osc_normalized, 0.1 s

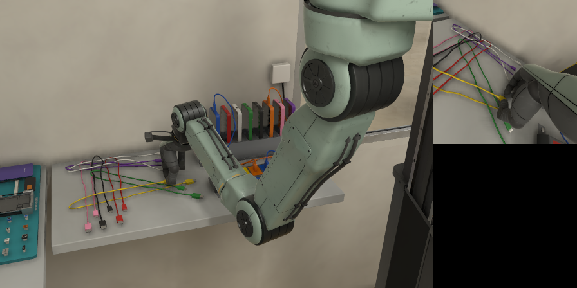R 396 -532 854, 9 14 -99, 23 -97 -12, 4, tips 22 39 129, 24 72 131, 8 52 89, -13 49 80. Camera 285 672 1612, -2 -88 -47, -100 2 -1

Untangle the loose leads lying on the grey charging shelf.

[0.001, -0.007, -0.012, 0.000, 0.000, 0.000, 0.91, 0.000, 0.000, 0.000, 0.000, 0.000, 0.000, 0.000, 0.000, 0.000, 0.000, 0.000, 0.000]
